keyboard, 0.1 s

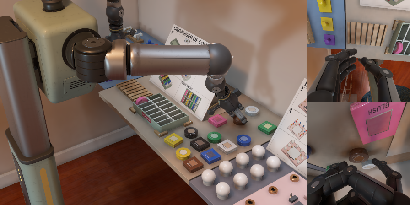R 322 983 1391, 49 83 25, -36 -8 93, 60, tips 0 -37 139, 23 -42 46, 0 41 147, -23 -43 43. L -184 853 1661, 0 100 0, 54 0 -84, 10, tips 0 15 145, 23 -13 147, 0 -13 147, -23 -13 146. Base. Camera 1020, -2 55 84, 100 3 0

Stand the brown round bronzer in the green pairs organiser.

R> f5 L> x1
